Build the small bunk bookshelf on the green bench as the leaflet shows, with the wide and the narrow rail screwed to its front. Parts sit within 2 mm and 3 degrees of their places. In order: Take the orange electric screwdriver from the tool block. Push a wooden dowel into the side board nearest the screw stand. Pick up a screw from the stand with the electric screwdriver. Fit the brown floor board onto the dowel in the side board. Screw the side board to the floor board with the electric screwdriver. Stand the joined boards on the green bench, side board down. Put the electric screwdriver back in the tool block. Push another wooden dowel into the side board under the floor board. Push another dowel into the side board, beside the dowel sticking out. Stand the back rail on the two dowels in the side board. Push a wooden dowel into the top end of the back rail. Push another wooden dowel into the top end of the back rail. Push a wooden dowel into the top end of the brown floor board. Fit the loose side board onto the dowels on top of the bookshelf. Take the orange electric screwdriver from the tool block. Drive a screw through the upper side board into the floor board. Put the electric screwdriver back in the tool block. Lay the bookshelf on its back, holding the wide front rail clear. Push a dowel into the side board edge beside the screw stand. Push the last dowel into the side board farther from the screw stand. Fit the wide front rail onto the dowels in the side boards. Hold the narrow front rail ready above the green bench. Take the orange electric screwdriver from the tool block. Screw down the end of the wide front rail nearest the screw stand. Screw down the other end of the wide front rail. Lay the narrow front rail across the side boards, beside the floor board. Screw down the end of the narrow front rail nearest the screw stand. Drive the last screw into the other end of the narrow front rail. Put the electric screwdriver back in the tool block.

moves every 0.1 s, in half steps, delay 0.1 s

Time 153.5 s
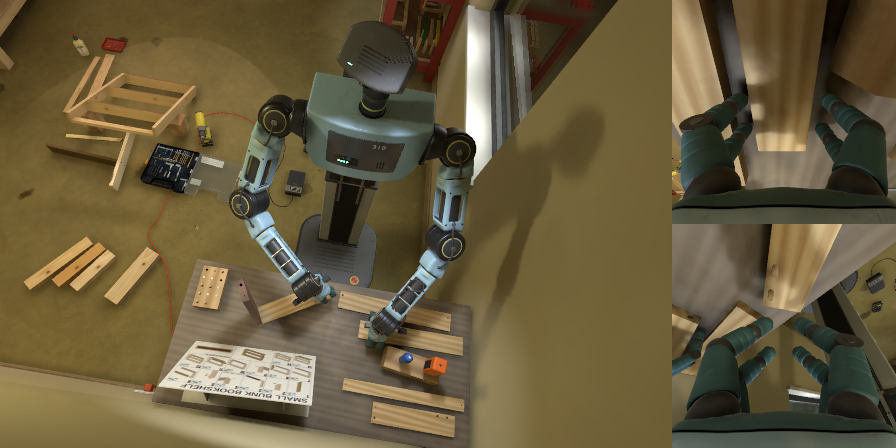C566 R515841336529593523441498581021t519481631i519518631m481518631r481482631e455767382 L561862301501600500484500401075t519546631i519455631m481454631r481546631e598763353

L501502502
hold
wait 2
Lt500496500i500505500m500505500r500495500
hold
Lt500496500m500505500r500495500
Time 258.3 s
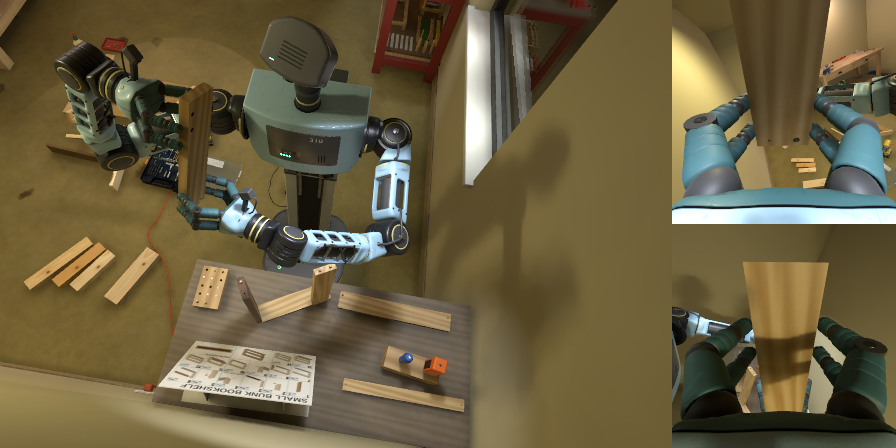C566 R446649358589508455460464416063t518461631i519540631m481540631r481460631e378718392 L440689345412493547542536583056t519534630i519462631m481463631r481535631e550733342

Rt501500500i500499500m500499500r500505500
Rt500509499i500486499m500486499r500513499
Rt500527493i500459488m500459488r500540488
Rt500542483i500440468m500440468r500559468
Rt500546478i500436459m500437459r500562459
Rt500545479m500437458
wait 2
L503500503498502501500t500477495i500539488m500539488r500463487
Lt500501500i500501500m500499500r500499500
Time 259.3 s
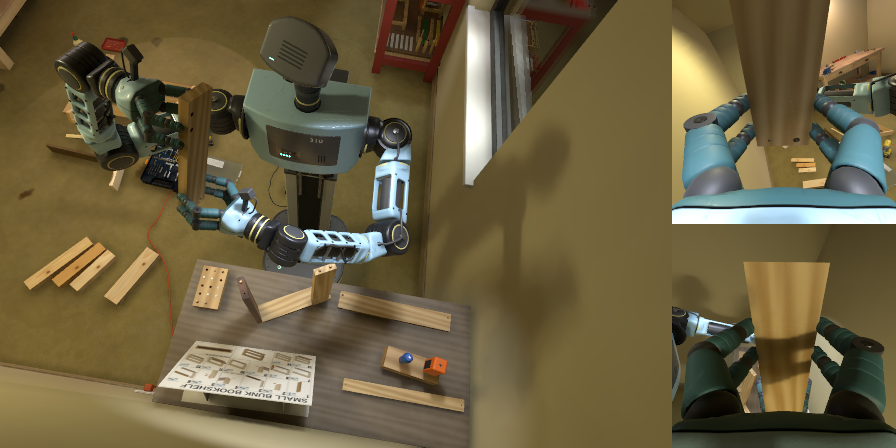C566 R446649359589508455460464416056t519466630i519538631m481537631r481465631e378718392 L440689345412493547542536583056t519534630i519462631m481462631r481535631e550733342

Lt500502500i500498500m500498500r500502500
Lt500504500i500496500m500496500r500504500
L504498505500500500500t500511500i500491500m500491500r500510500
Lt499515500i500486500m500486500r500515500
Lt499510500i500492500m500492500r500510500
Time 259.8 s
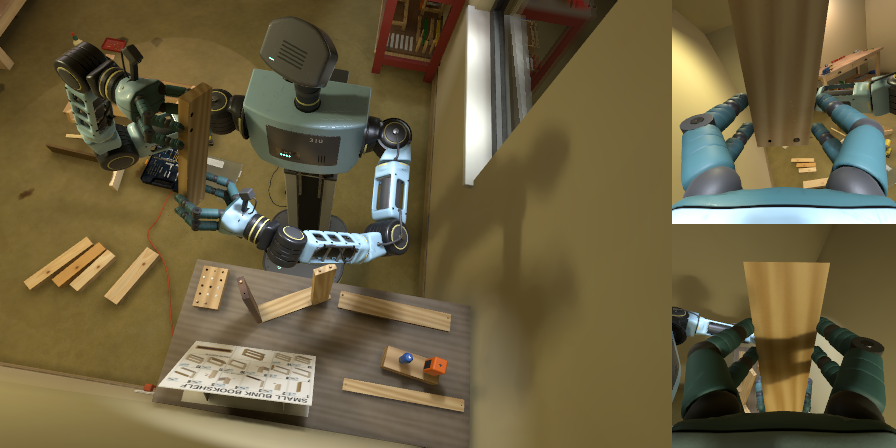C566 R446649358589508455460464416056t519466630i519538631m481537631r481465631e378718392 L440689345412494547542537583078t519546631i519452631m481453631r481546631e550733342

Li500498500m500497500
hold
Lt500500501
L512500497
L530500488
L549502478
L566502471
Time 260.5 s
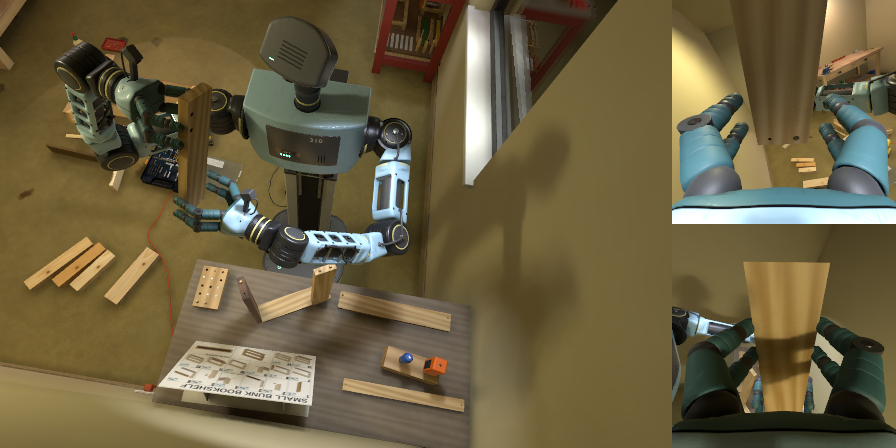C566 R445649359589508455460464415056t519466630i519538631m481537631r481465631e378718392 L442689344412494547542537583085t519550631i519449631m481449631r481550631e552734342

L572504469
L566504471
L549502478
L528500489
hold
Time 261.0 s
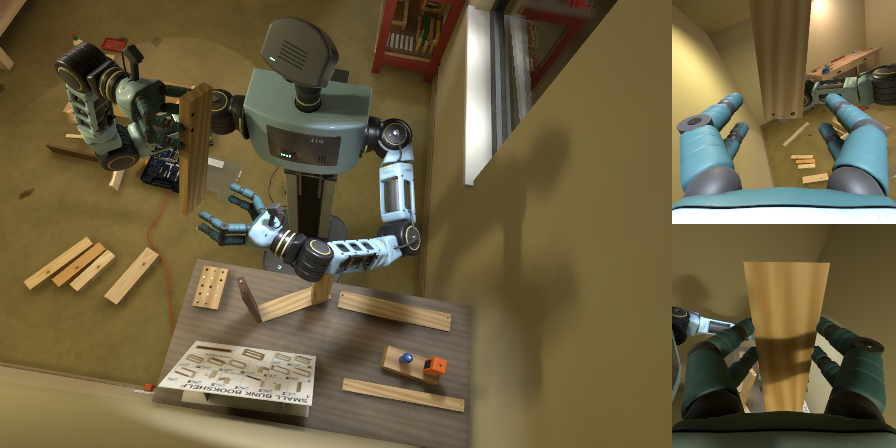C566 R446649358589508455460464415056t519466630i519538631m481537631r481465631e378718392 L455690337412493547542537583084t519550631i519449631m481449631r481550631e559736342

hold
hold
hold
L516490485
R508502503501500502500 L528482467
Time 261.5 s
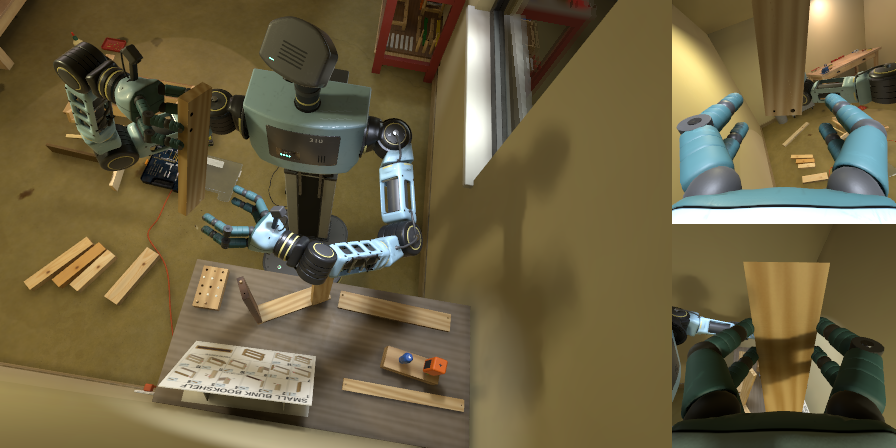C566 R445649359589508455460464415056t519466630i519538631m481537631r481465631e378718392 L455690337412494547542537583084t519550631i519449631m481449631r481550631e559736342

R517520500502500510500 L540474445e500472494
R530544494503500523500 L546468432e497462493
R544570491505498533500 L551464423
R554586489507498543500t500544480 L551462423
R558596487508496546500 L548466431
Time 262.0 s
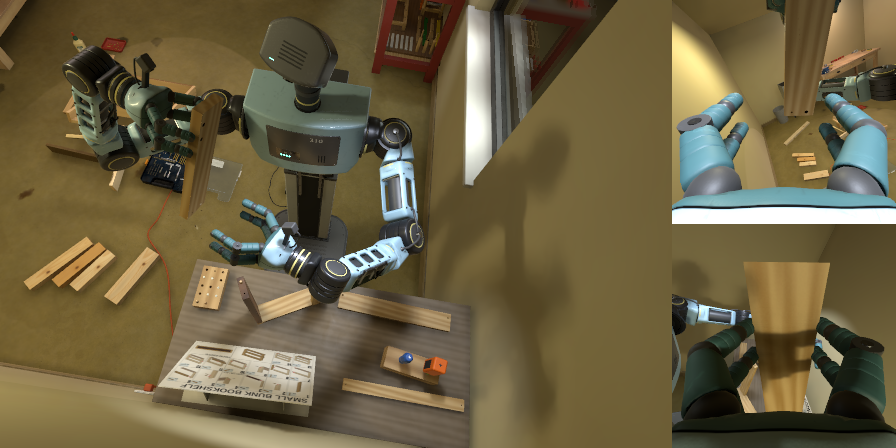C566 R450658357587520456466461414056t519466630i519538631m481537631r481465631e378717391 L464684323412494548542537583084t519550631i519449631m481449631r481550631e558728341

R559598487509494548500 L540472445
R560598489509494548500 L526482468
R560598489509494548500
R560600489508492546500
R560598489508490546500
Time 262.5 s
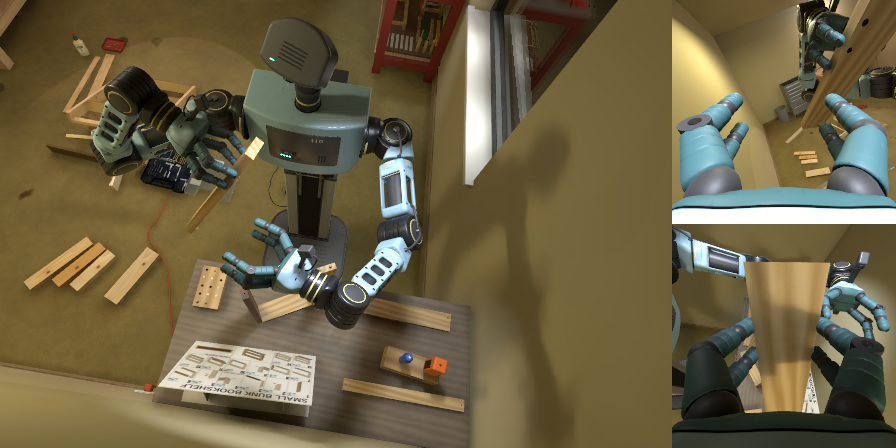C566 R463680353576552461483458411056t519466630i519538631m481537631r481465631e382715385 L469680314412494548542537583084t519550631i519449631m481449631r481550631e556723341

R559598487510490546500 L503500503
R559598487511490547500
R561600486512490547500
R561600486512490547500
R561600486512488545500
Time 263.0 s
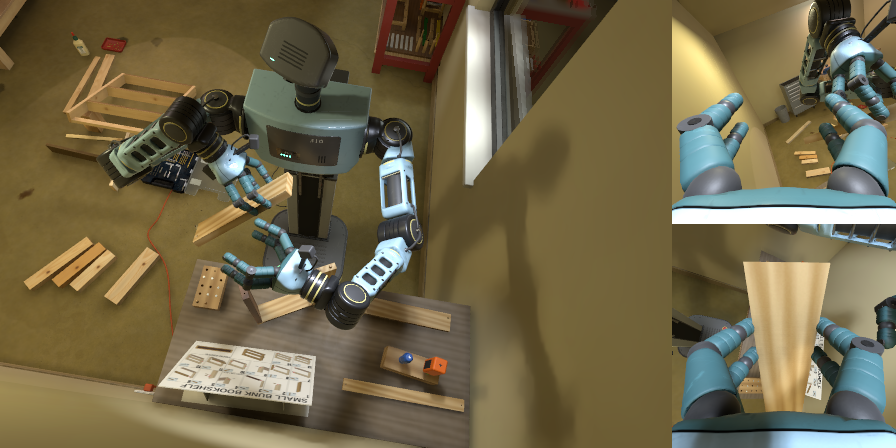C566 R475703350556578472504464407056t519466630i519538631m481537631r481465631e392713374 L469680313412493547542537583084t519550631i519449631m481449631r481550631e556723341

R559600487512488545500
R559600487514488544500e571486456
R559600487515488543500e571474463
R559600487515486543500e576476465 L502498504
R559600487515486543500e582476467
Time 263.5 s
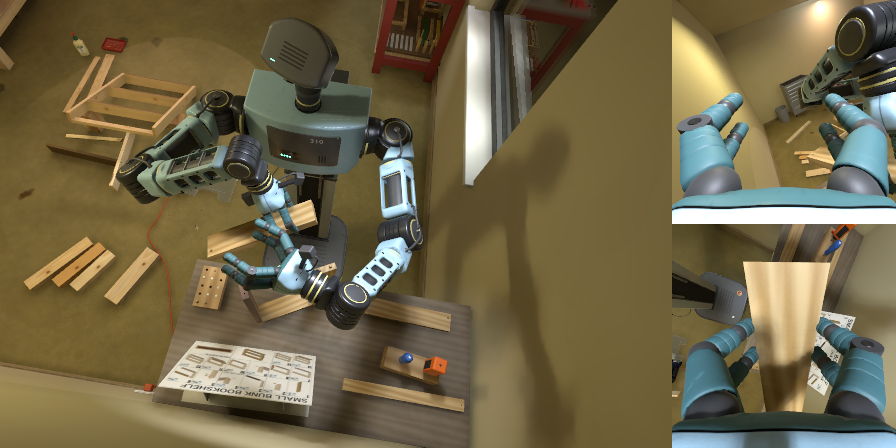C566 R488728346526596487525481405056t519466630i519538631m481537631r481465631e407709365 L470680313412493547542537583084t519550631i519449631m481449631r481550631e556723341

R559602485517486541500e591480469
R557604486516486539500e596492472
R545600488512490530500
R530588494508494519500
R513558499504498509500
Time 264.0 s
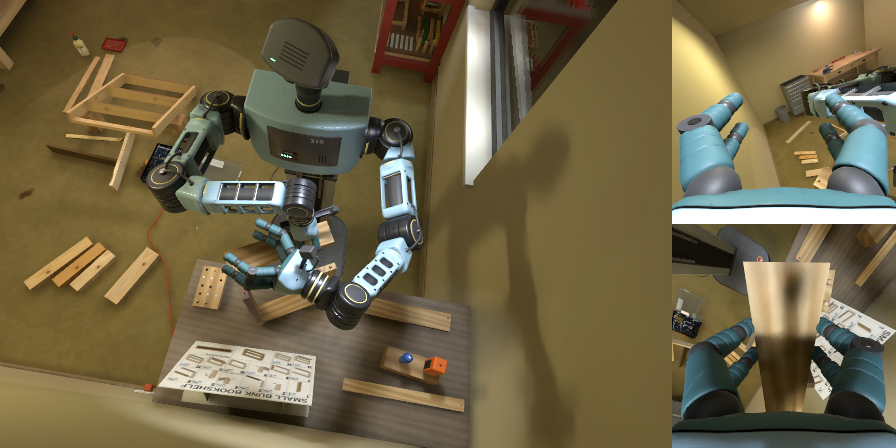C566 R498748343502600499536499407056t519466630i519538631m481537631r481465631e425709359 L470680313412493547542537583084t519550631i519449631m481449631r481550631e556723341

hold
hold
hold
hold
hold
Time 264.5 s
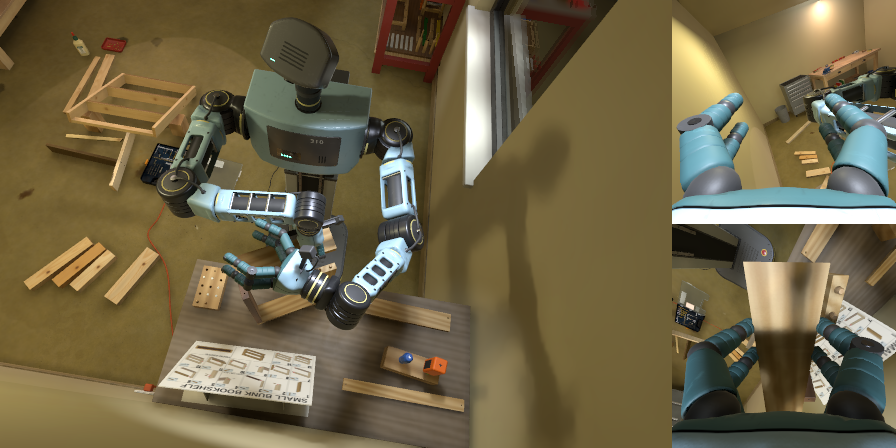C566 R499754343499600501536501407056t519466630i519538631m481537631r481465631e426710359 L470680313412493547542537583084t519550631i519449631m481449631r481550631e556723341

hold
hold
R497498503 L495500504
L493500505
R497498503
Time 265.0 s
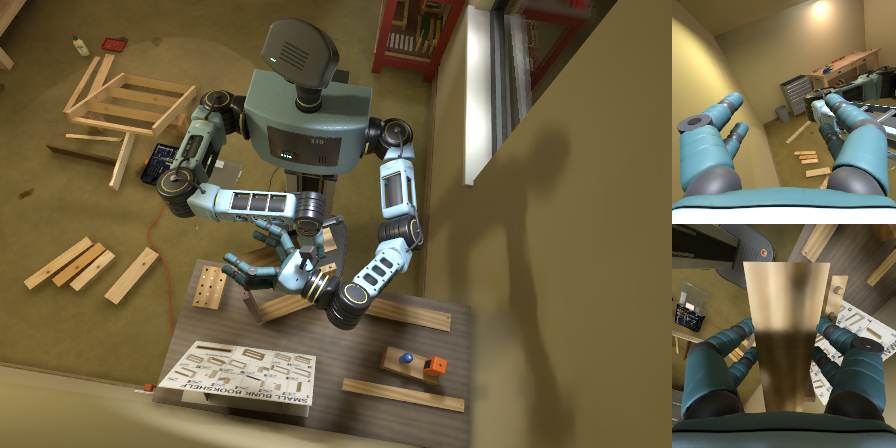C566 R499754343499600501536501407056t519466630i519538631m481537631r481465631e425711359 L469680313412493547542537583084t519550631i519449631m481449631r481550631e556723341

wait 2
R499498503t500543481i501437458m501437457r501560459
hold
R500498500
R504502490
R512504476498500501500
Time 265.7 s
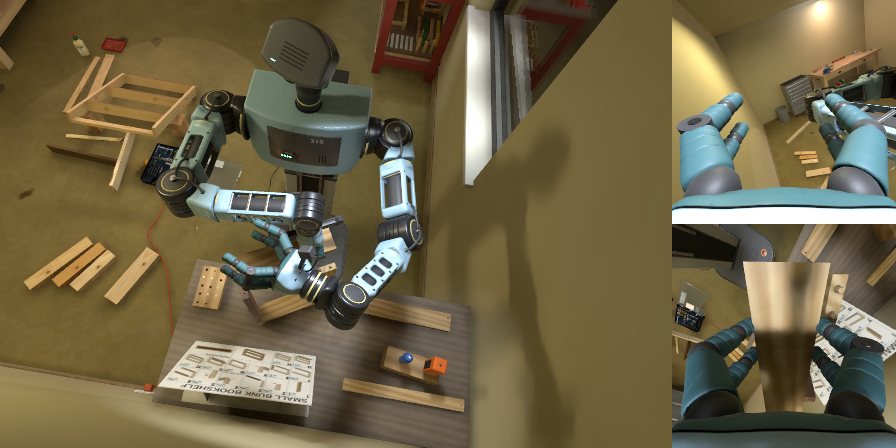C566 R499754342499600501536501407056t519466630i519538631m481537631r481465631e426711359 L469680313412493547542537583084t519550631i519449631m481449631r481550631e556723341

R516508465496500502500
R517508461
R515512464
R512516471
R507512484
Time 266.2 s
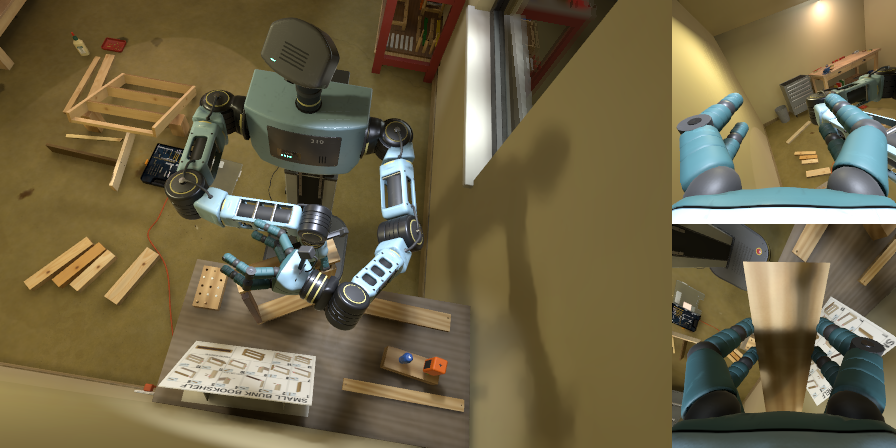C566 R502756334499600500536500407056t519466630i519538631m481537631r481465631e431711358 L469680313412493547542537583084t519550631i519449631m481449631r481550631e556723341

R502506495
hold
hold
R499502503496500502500
R499508503
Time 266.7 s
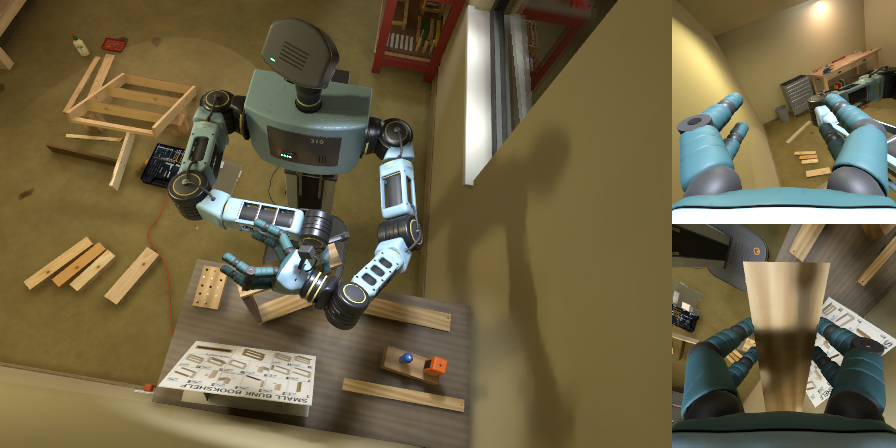C566 R503758333499600499536499407056t519466630i519538631m481537631r481465631e431712358 L469680313412493547542537583084t519550631i519449631m481449631r481550631e556723341

R499512503i501437458m501437457r501560459
R499512503i501437458m501437457r501560459
Ri501437458m501437457r501560459
Ri501437458m501438457r501560459
R499502503i501437458m501438457r501560459
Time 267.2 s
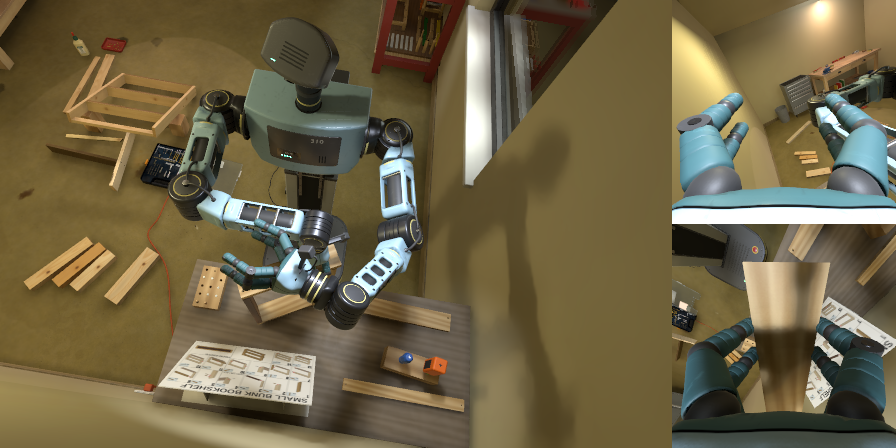C566 R503759333499600498537499407056t519466630i519538631m481537631r481465631e431713358 L469680314412493547542537583084t519550631i519449631m481449631r481550631e556723341

Ri501437458m501438457r501560459
Ri501437458m501438457r501560459
R499502503498500501500i501437458m501438457r501560459
Ri501437458m501438457r501560459
Ri501437458m501438457r501560459
Ri501437458m501438457r501560459
R500506500i501437458m501438457r501560459
R500512500i501437458m501438457r501560459
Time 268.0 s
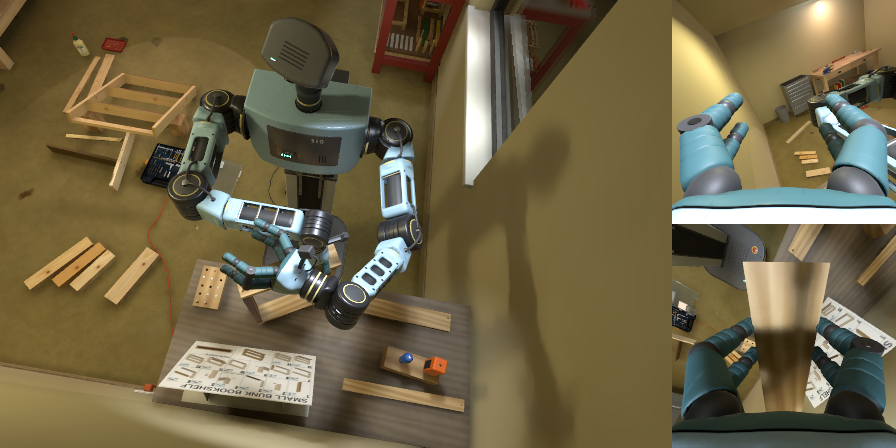C566 R503759333499600498537498407056t519466630i519538631m481537631r481465631e431713358 L469680313412493547542537583084t519550631i519449631m481449631r481550631e556723341

R499518503i501437458m501438457r501560459
R499524503i501437458m501438457r501560459
R500530500i501437458m501438457r501560459
R500534500t499544479i500437459m500437459r500561459
R500534500500500500500
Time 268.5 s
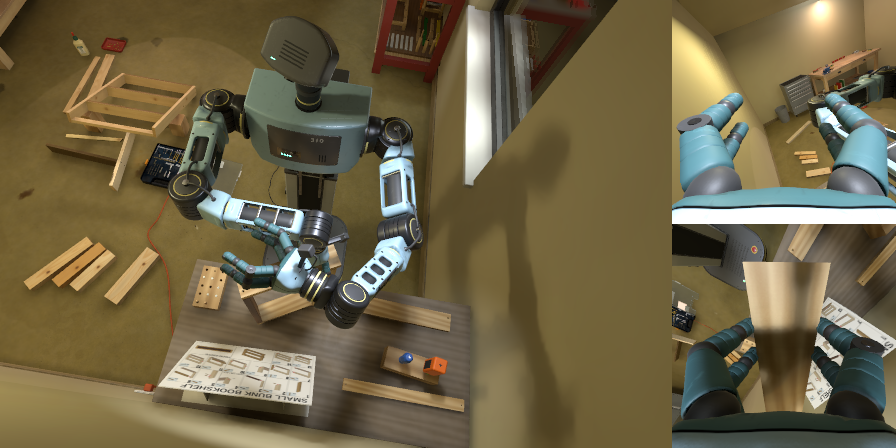C566 R503761333499600497537498407056t518466630i519538631m481537631r481465631e431713357 L469680314412494547542537583084t519550631i519449631m481449631r481550631e556723341

L499500498
hold
hold
R498530501
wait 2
R500512500t501535488i500446475m500447475r500551475
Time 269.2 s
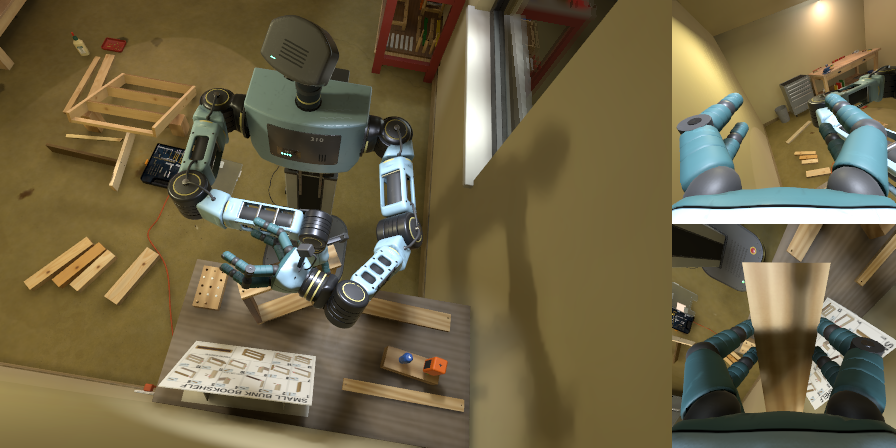C566 R503761333500600497536497407056t518466629i519538631m481537631r481465631e430714357 L469680314412493547542537583084t519550631i519449631m481449631r481550631e555723341

R500498500t500512498i500479497m500479497r500520496
R500496500t500499500i500501500m500501500r500499500
R498494501t499497500i500503500m500503500r500497500
R498482505t500496500i500505500m500505500r500496500
R499468507t500485501i500513500m500514500r500486500
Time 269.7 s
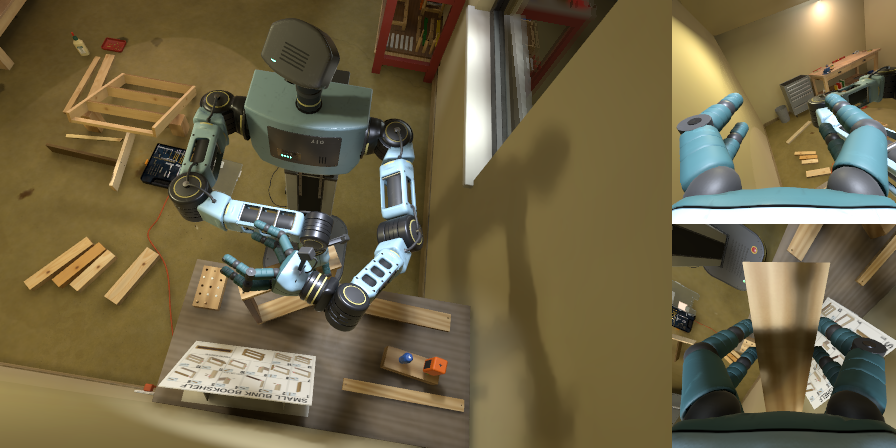C566 R503760333499600498537498407064t517462629i519542631m481541631r481461631e431713358 L469680313412493547542537583084t519550631i519449631m481449631r481550631e555723341

R499458507t501486501m500511500r500486500
R500458504t501492501i500506500m500506500r500491500
R499472503r500497500
R501486502i500499500
hold
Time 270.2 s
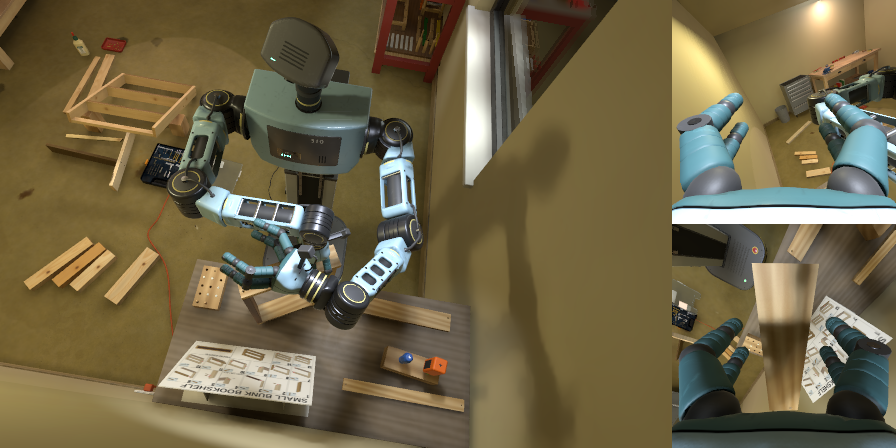C566 R503753333499600498537498407085t519450631i519551631m481551631r481449631e431710358 L469680313412493547542537583084t519550631i519449631m481449631r481550631e555723341

Ri500499500r500501500
hold
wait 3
R497502503
hold
hold
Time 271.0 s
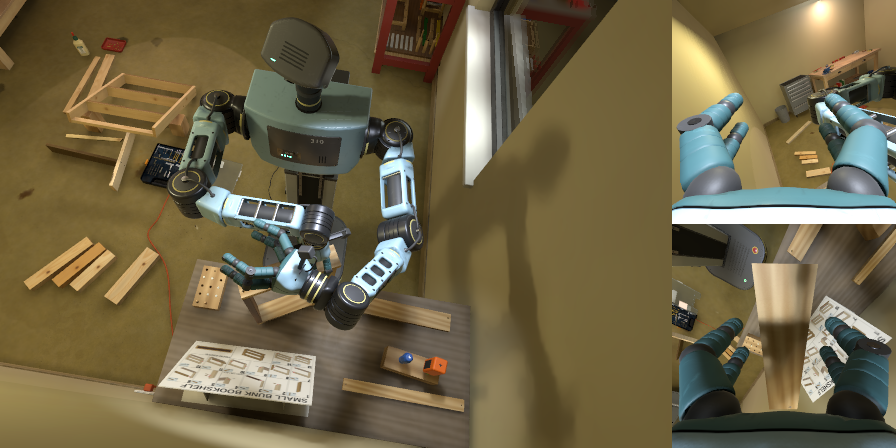C566 R503753333499600498537498407085t519450631i519551631m481551631r481450631e431710358 L469680313412493547542537583084t519550631i519449631m481449631r481550631e555723341

hold
R510494503500490500500t500507500i500494500m500495500r500506500 L504498505
R520488503502480499500t500513500i500488500m500489500r500512500 L510498503
R533482502502470499500t500512500i500488500m500489500r500512500 L510498503
R538482502504464498500t500512500i500488500m500489500r500512500
R533496502502468499500t500512500i500488500m500489500r500512500
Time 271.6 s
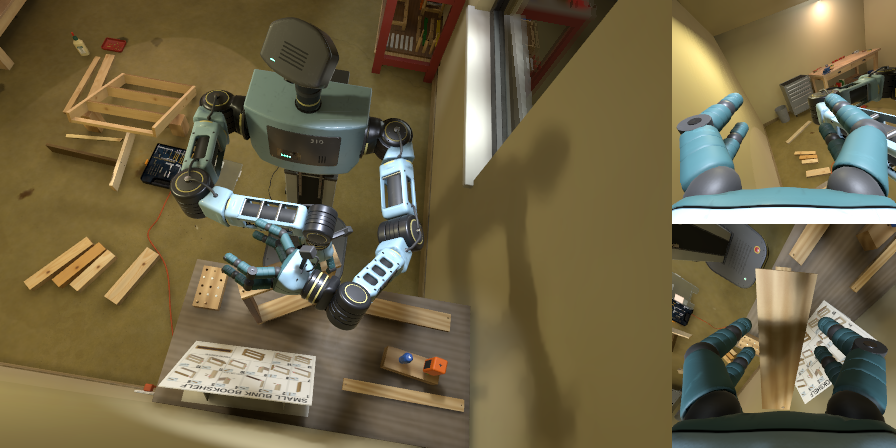C566 R506751333499600499548499412062t519462631i519540631m481541631r481461631e436709358 L470679313412493547542537583084t519550631i519449631m481449631r481550631e556723341

R525514503502476499500t500512500i500488500m500489500r500512500
R512518504t500512500i500488500m500488500r500512500
Rt500512500i500488500m500488500r500512500
Rt500511500i500487500m500487500r500513500
Rt500505500i500494500m500488500r500506500
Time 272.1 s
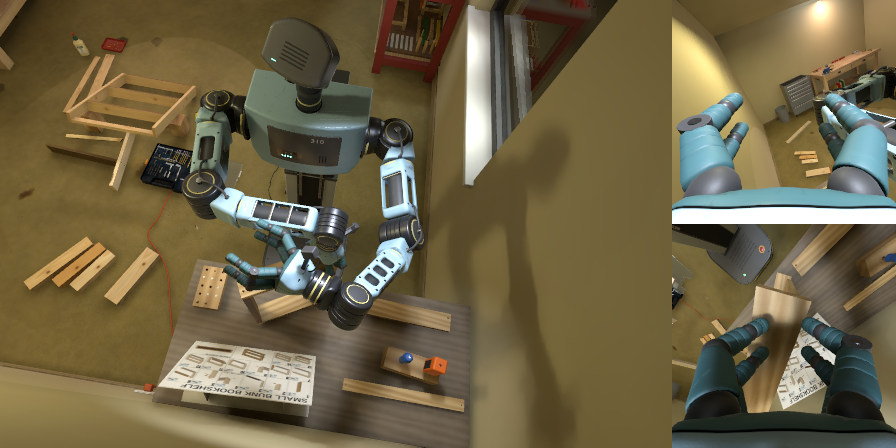C566 R511753333500600500559500419025t519481631i519522631m481524632r481478631e439710358 L471679313412493547542537583084t519550631i519449631m481449631r481550631e556723341

Rt500503500i500494500m500494500r500506500
Rt500503499i500494498m500494498r500506498
Rt500513495i500480492m500482492r500520492
Rt500505498i500492497m500490497r500508497
Rt500496502i500504502m500503502r500496502
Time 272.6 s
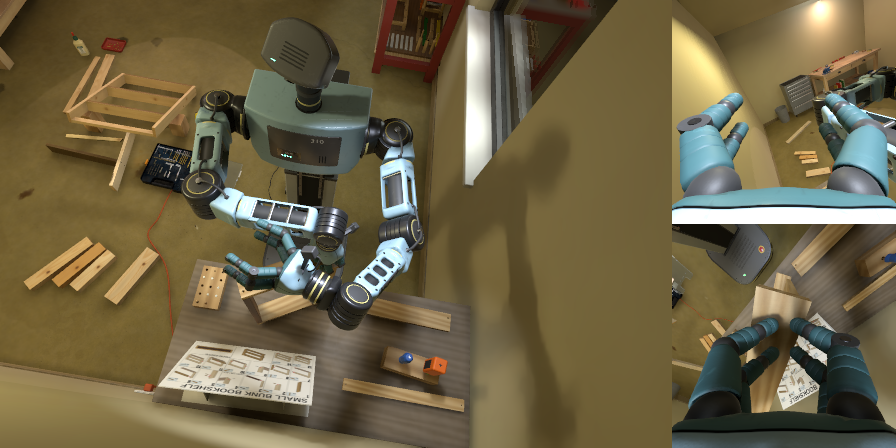C566 R511753333500600500559500419000t519493628i519506628m481507628r481494628e439710358 L471679313412493547542537583084t519550631i519449631m481449631r481550631e556723341

Rm500507503
hold
Rt500499500
hold
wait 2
R499510503t500505500i500495500m500496500r500505500
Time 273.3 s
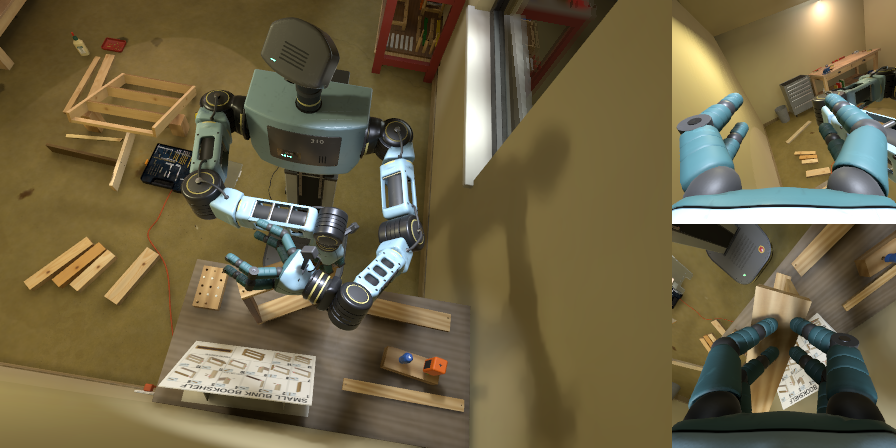C566 R511753333500600500559500419012t519486631i519514631m481514631r481486631e439710358 L471679313412493547542537583084t519550631i519449631m481449631r481550631e556723341

R499520503
R499528503t500505500i500495500m500496500r500505500
R497530503t500505500i500495500m500496500r500505500
R497532503t500505500i500495500m500496500r500505500
R497532503500498500500i500495500m500496500
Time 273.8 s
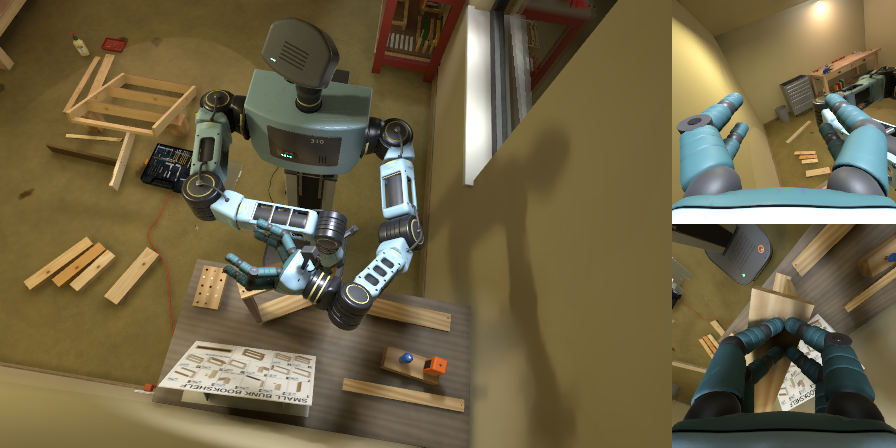C566 R511757333500600499559500419000t519494631i519508631m481508631r481493631e439712357 L470679313412493547542537583084t519550631i519449631m481449631r481550631e556723341

R499534503t500507497i500488495m500490495r500511495
Rt500523486i500465476m500467477r500533477
Rt500533472i500453452m500454453r500545453
Rt500535467i500452444m500453445r500546445
Rt500535469m500454446
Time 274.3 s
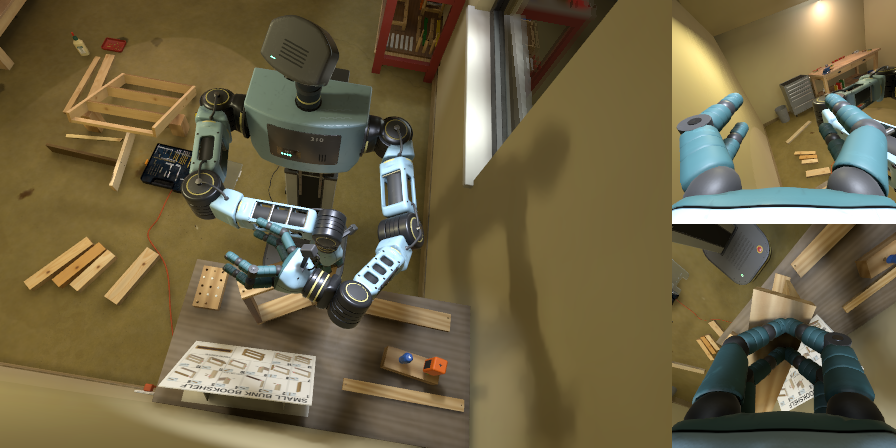C566 R511758333500600499559499420000t518498629i519506629m481505629r481496629e439712357 L470679314412493547542537583084t519550631i519449631m481449631r481550631e556723341

Rt500534469i500453445
R499500498500500500500
hold
hold
hold
hold
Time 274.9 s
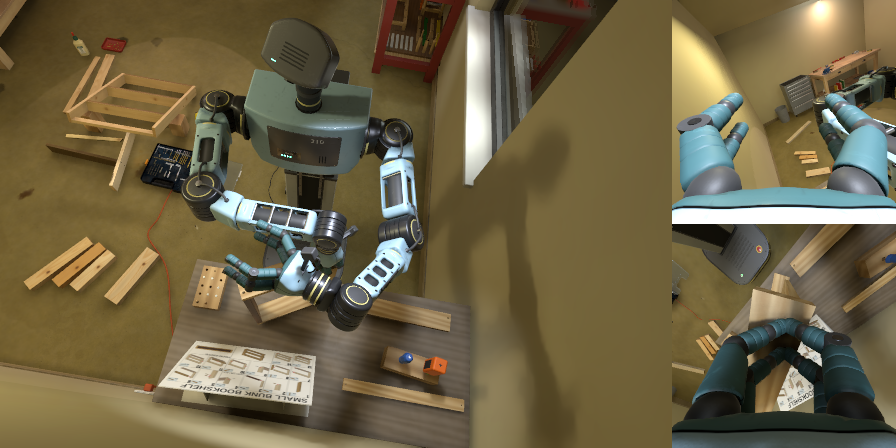C566 R511758333501600499559499420000t518498629i519506629m481505629r481496629e438712357 L471680313412493547542537583084t519550631i519449631m481449631r481550631e556723341

Rt500533469m500455446r500545446
Ri500454445m500456446r500544446
Rt500532469i500455445r500543446 L501500502
Rt500526476i500459456m500461457r500539457 L507488491
Rt500508492i500479484m500481484r500519484 L515472474
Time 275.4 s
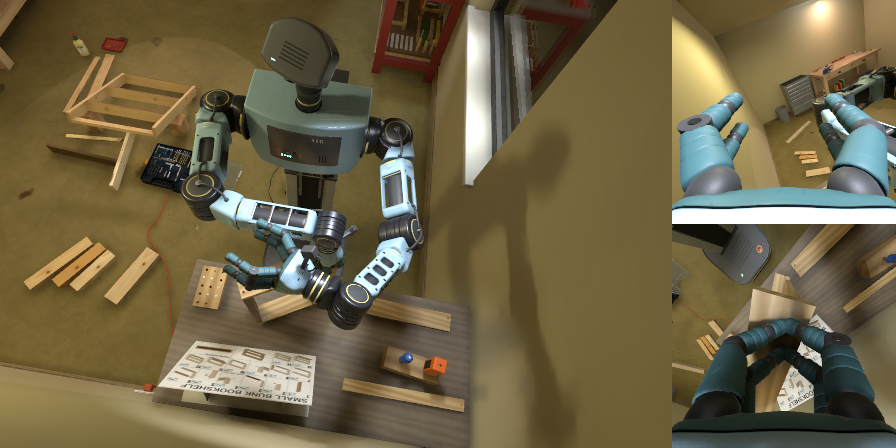C566 R511758333500600499559499420000t518497628i519506629m481505629r481496629e438712357 L471679313412493547542537583084t519550631i519449631m481449631r481550631e556723341

R497490503503500501500t500487502i500508500m500509500r500490500 L522460459
R495474504t500482504i500517503m500517503r500482503 L522458448
R477458496496500506500 L517470461
R449450482487498512500t500492502i500511503m500510503r500489503
R418460468481498516500t500499500i500503501m500503501r500497501 L499494498
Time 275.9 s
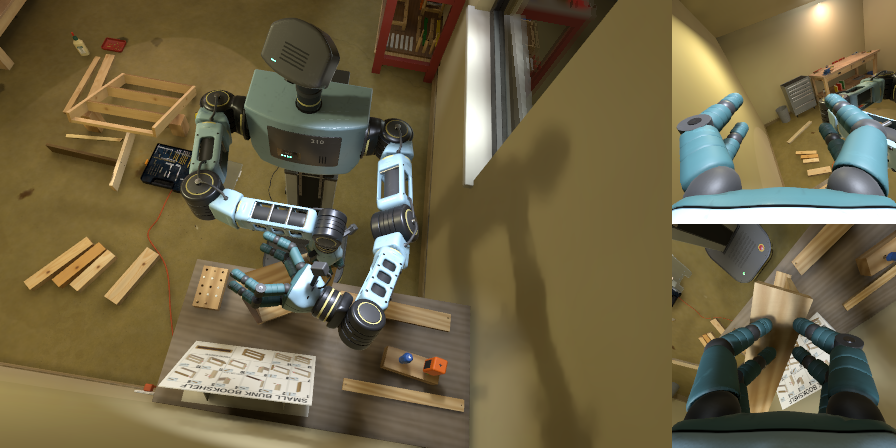C566 R508752331497600497560499420025t518479631i519520631m481520631r481480631e437709358 L475672303412493548542537583084t519550631i519449631m481449631r481550631e548710342

R398478457478498520500t500502500m500499500
R385494456479500522500i500499500r500501500e432462514
R377502457481500523500t500502500i500498500r500502500
R373500463485502521500m500498500
R373498469487502520500 L500500506
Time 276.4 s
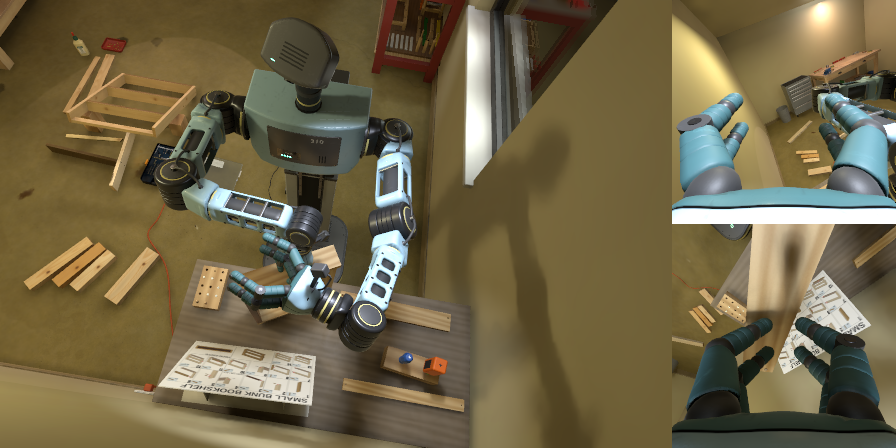C566 R480750321481597482560497420021t518481631i519519631m481519631r481481631e422702361 L475672303412493547542537583084t519550631i519449631m481449631r481550631e548709342

R373492474490502519500t500501500i500499500r500501500
R373488480492502518500
R391500486495502515500r500501500
R417514493498502512500t500501500i500499500m500499500r500501500
R451520496499502507500
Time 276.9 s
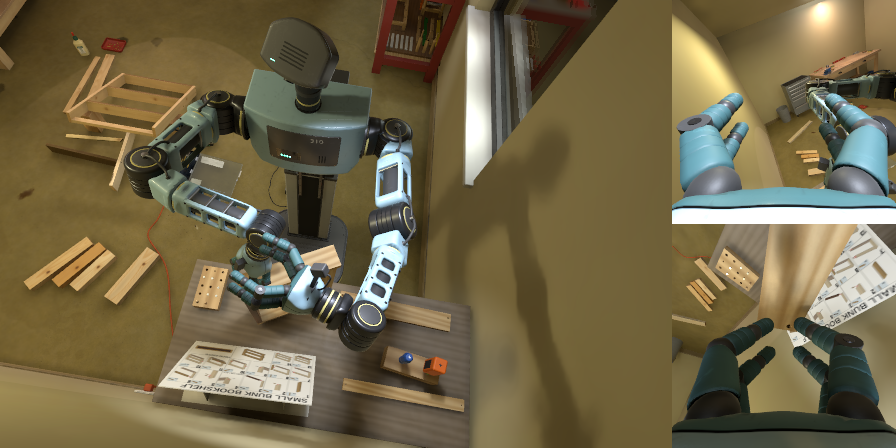C566 R457750317471593478560499420019t518482631i519518631m481518631r481482631e407702367 L474672303412493547542537583084t519550631i519449631m481449631r481550631e548709342

hold
hold
hold
R502500504
hold
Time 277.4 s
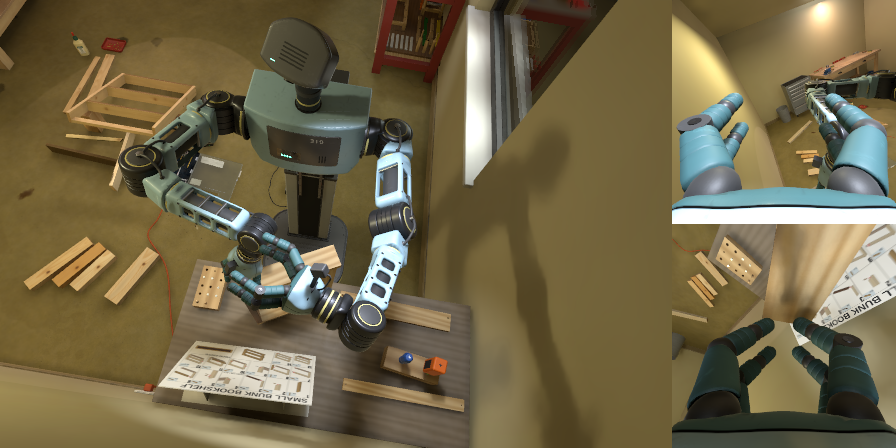C566 R455751317470593477559500419018t518483631i519517631m481517631r481483631e405703367 L475672303412493547542537583084t519550631i519449631m481449631r481550631e548709342

hold
hold
L501500508
hold
L503500507
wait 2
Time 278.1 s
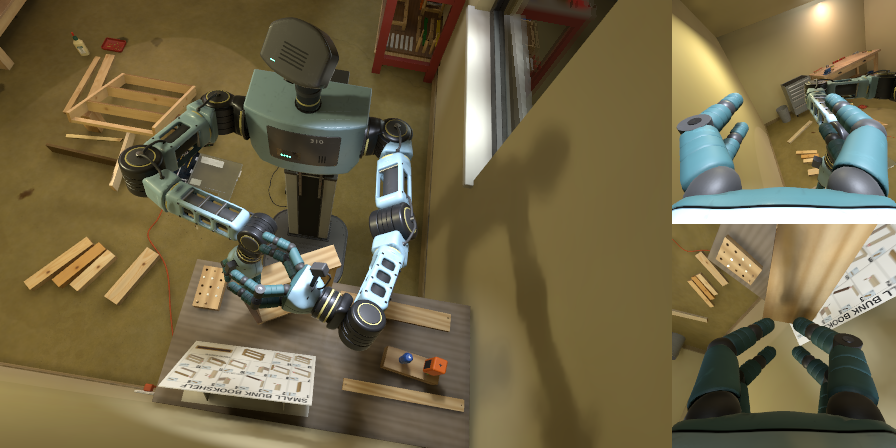C566 R455751317470593478559500419018t518483631i519517631m481517631r481483631e405703367 L475672303412493547542537583084t519550631i519449631m481449631r481550631e548710342

hold
R499510503t500505500i500495500m500495500r500505500
R499520503
R499530503t500505500i500495500m500495500r500505500
R501532502t500505500i500495500m500495500r500505500
R502532504t500505500i500495500m500495500r500505500
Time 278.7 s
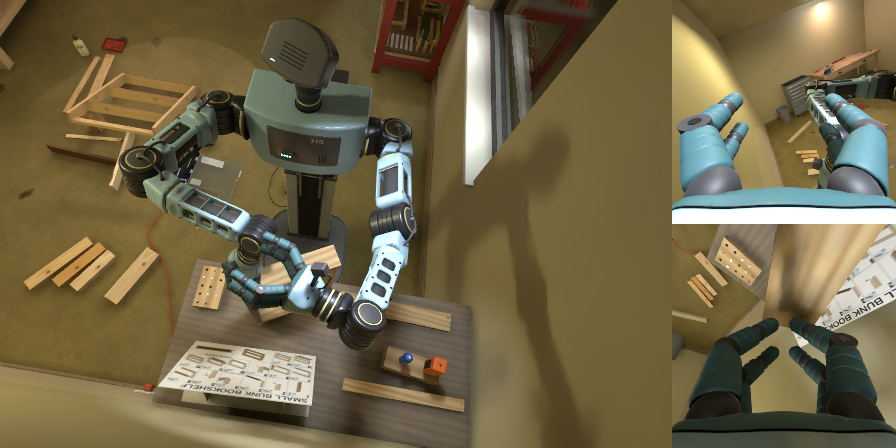C566 R455755317470593478559500419008t518488631i519512631m481512631r481488631e405704367 L475672303412493547542537583084t519550631i519449631m481449631r481550631e548710342

R502534504t501505500i500495500m500495500r500505500
Rt501505500m500495500r500505500
R500534500t501505500m500495500r500505500
hold
hold
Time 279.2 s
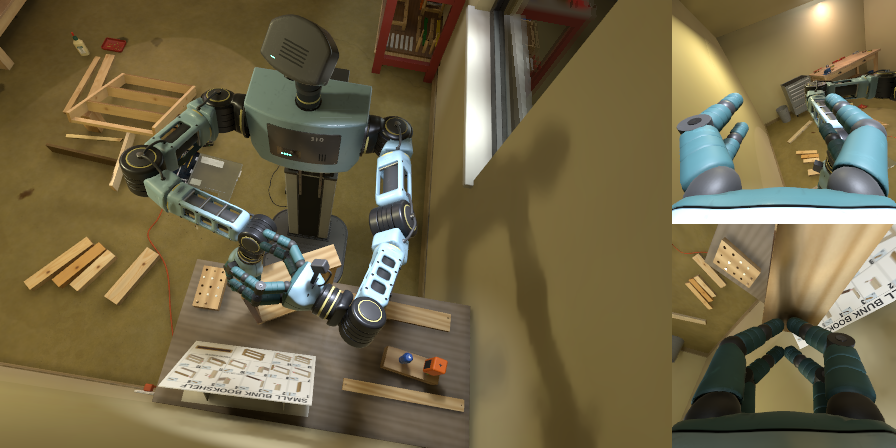C566 R455756317471593477559498419002t517493631i519511631m481507632r481493632e405705367 L475672305412493547542537583084t519550631i519449631m481449631r481550631e548709342

Ri500498500
Rt501515492i500477488m500474484r500526484
R501502497500500500500t501529480i500458467m500456461r500544461
Rt501534469i500453448m500451439r500549439
Rt502531474i500456456m500453447r500547447
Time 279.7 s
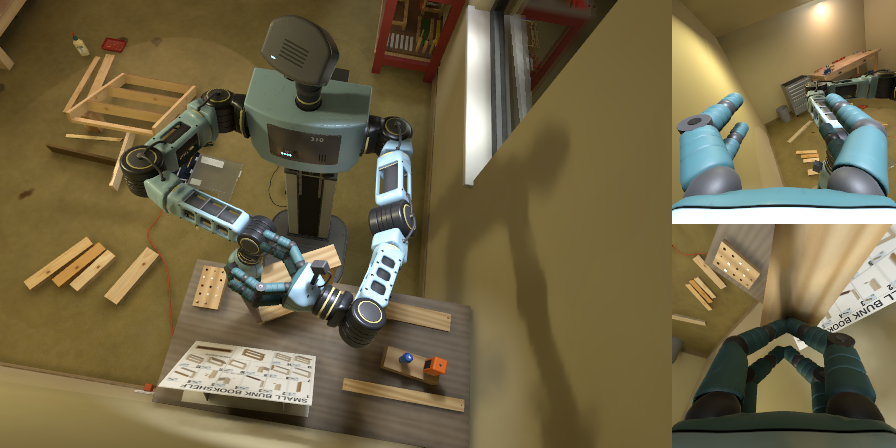C566 R456756316472593477559498419000t517498629i519506628m481504631r481496631e405705367 L475672303412493547542537583084t519550631i519449631m481449631r481550631e548710342

Rt501528478i500459463m500455454r500545454
R500498506t501525481i500462468m500458460r500542460
Rt501522485i500465474m500461466r500539466
Rt501521486i500467475m500462468r500537468
Rt501521485i500467474m500463467r500537467
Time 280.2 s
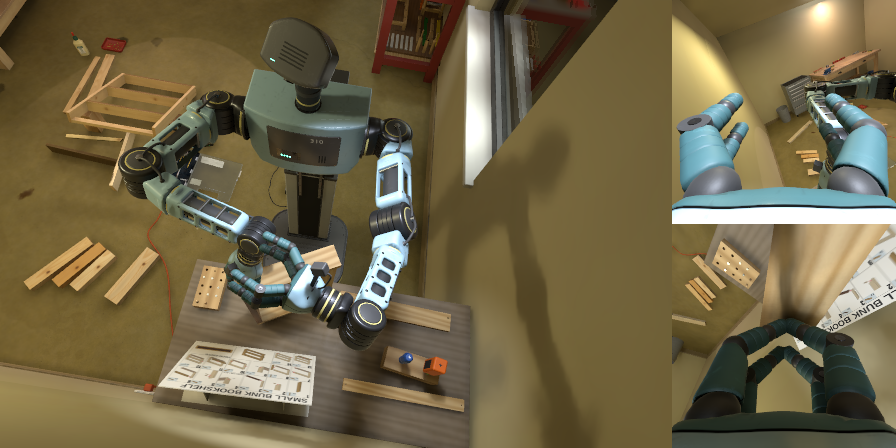C566 R455756316472593477559498419000t518498629i519507629m481505631r481495631e405705367 L475672304412493547542537583084t519550631i519449631m481449631r481550631e548710342

Rt500515489i500472480m500469474r500531474 L490494517
Rt500501497i500490493m500488490r500511490 L476480538
Rt500486502i500509501m500510499r500490499 L459466560
Rt500483503i500515503m500516501r500484501 L447454578
L438448588
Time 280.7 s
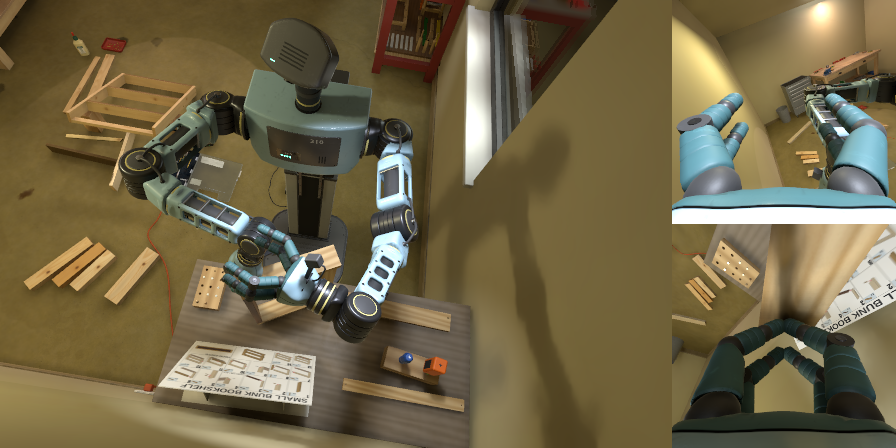C566 R456756316471593477559498419003t518490629i519509628m481508629r481491629e405705367 L470668309412494547542537583084t519550631i519449631m481449631r481550631e550712341

Rt501492502i500508502m500509501r500491501 L435444589
R497494503502498504500t501495502m500503501r500497501 L432444588
R497486503t500508496i500485494m500483493r500516493 L432444588e481474506
R498468505t500523488i500465480m500464479r500536479 L434444587e475474508
R500448504t500534478i500455463m500454461r500546462 L437446588e471468509
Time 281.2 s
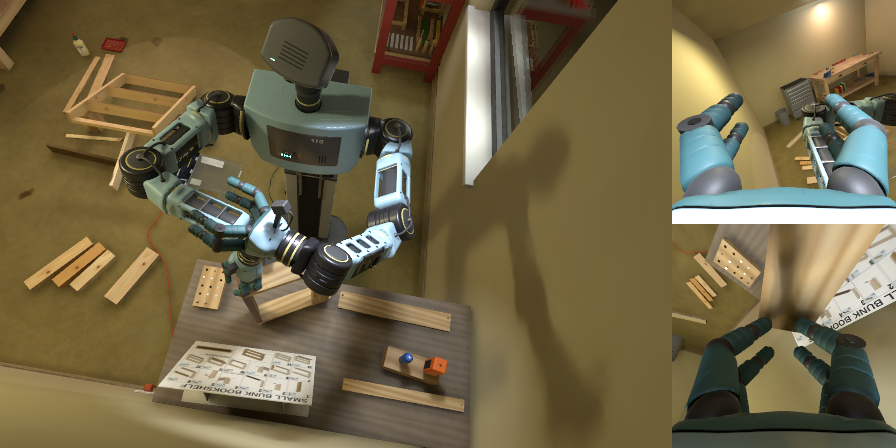C566 R455754316470593477560500420010t519486629i519512628m481511628r481489628e405704367 L456656328412494547542537583084t519550631i519449631m481449631r481550631e546709342

R502450506t500491505i500513506m500513506r500488506e509470505 L443450583
R502468504 L449456572
Rt500491505 L466470550
Rm500507502 L483484526
Ri500503501r500498500
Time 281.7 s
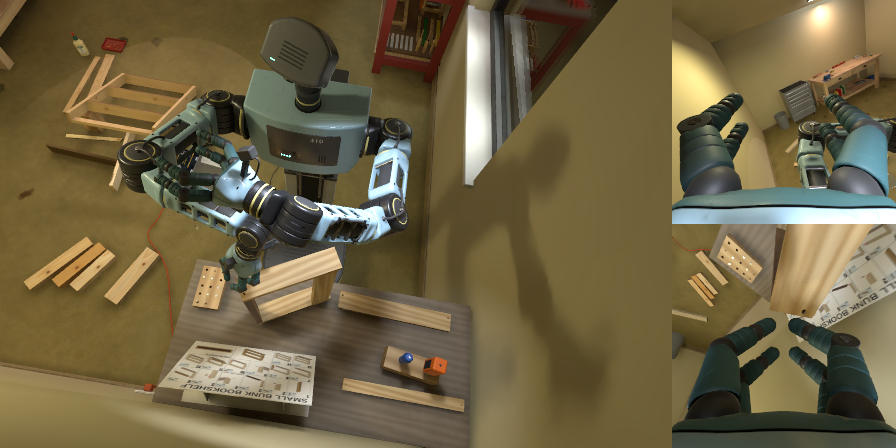C566 R455747317470593477560500420017t519483631i519516631m481517631r481483631e406700368 L444647343412494547542537583084t519550631i519449631m481449631r481550631e541703344

hold
hold
hold
hold
hold
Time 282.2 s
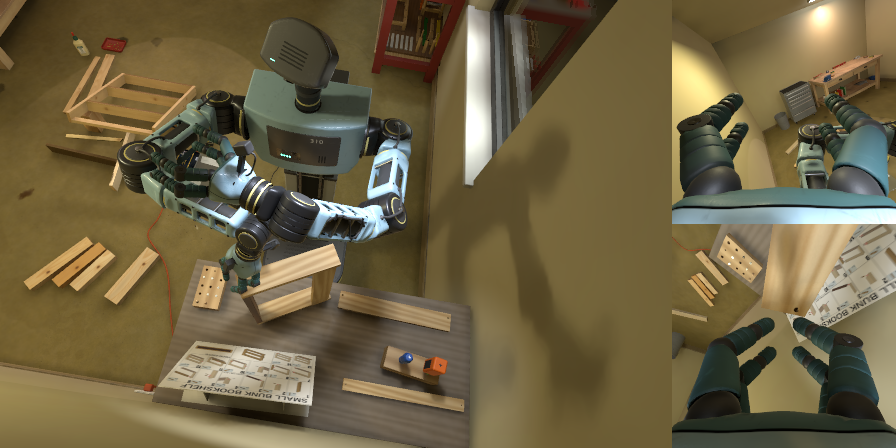C566 R455747317470593477560500420018t519483631i519517631m481517631r481483631e406700368 L444647343412493547542537583084t519550631i519449631m481449631r481550631e541703344

R503498503r500500501
L503500501
hold
hold
hold
